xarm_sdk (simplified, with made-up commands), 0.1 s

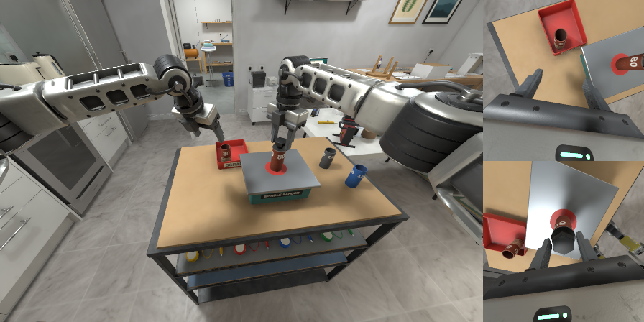R 583 -30 220, 0 0 -100, -65 -76 0, 48. L 540 199 246, 42 -10 -90, -22 -98 0, 78. Base. Head 11 40. Camera 124 16 513, 75 14 -64, 18 -98 0
right.set_servo_cartesian([583.1, -29.7, 219.5, 179.9, 0.2, -40.9])
right.set_gripper_position(370)
left.set_servo_cartesian([540.4, 199.0, 246.0, 179.8, -25.4, -12.6])
left.set_gripper_position(604)
base.move(0.0, 0.0, 0.0)
head.move(10.6, 40.0)

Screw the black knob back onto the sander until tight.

right.set_servo_cartesian([583.3, -29.6, 219.5, 179.9, 0.2, -13.4])
left.set_servo_cartesian([540.6, 198.9, 246.0, 179.8, -25.4, -12.6])
base.move(-0.1, 0.0, 0.0)
